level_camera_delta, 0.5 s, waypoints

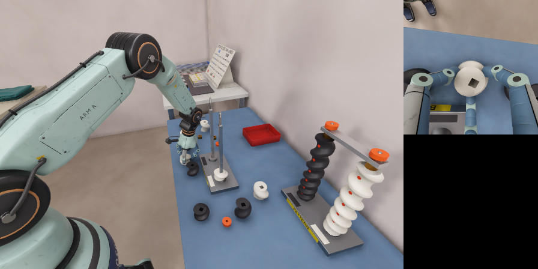R -121 593 687, -20 98 3, 18 0 98, 44, tips 0 -28 147, 26 15 147, -28 16 147. Base. Camera 619, -4 56 83, 100 7 0

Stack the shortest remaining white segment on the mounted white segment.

R499499501500500500477t500509497i488494495m511493496 B500500500
